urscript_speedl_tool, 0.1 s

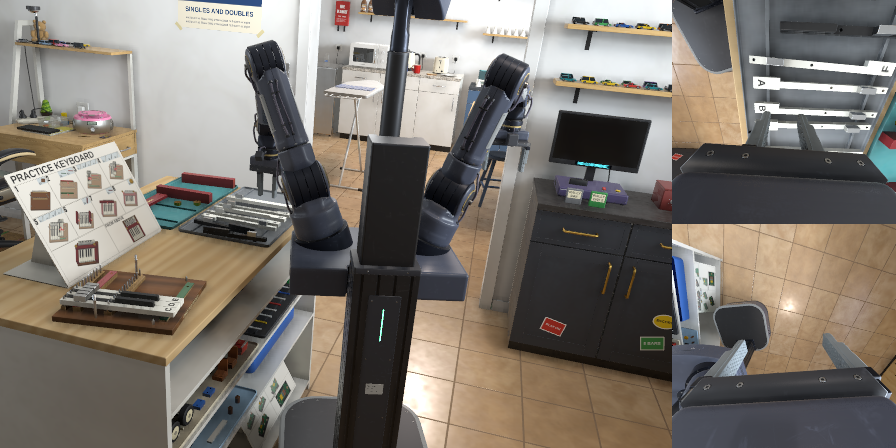R 564 436 1766, 0 100 0, 100 0 6, 110. L -181 588 1794, 0 100 0, -95 0 31, 38. Base. Camera 1544, 3 35 93, 100 -8 0

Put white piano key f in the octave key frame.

speedl(in_tool([0.017, 0.003, 0.005, 0.01, -0.03, 0.00]), a=5) # right
rq_move(0) # right
speedl(in_tool([-0.015, 0.003, 0.005, 0.01, 0.02, 0.00]), a=5) # left
rq_move(166) # left
set_base([-0.094, 0.010, 0.00])
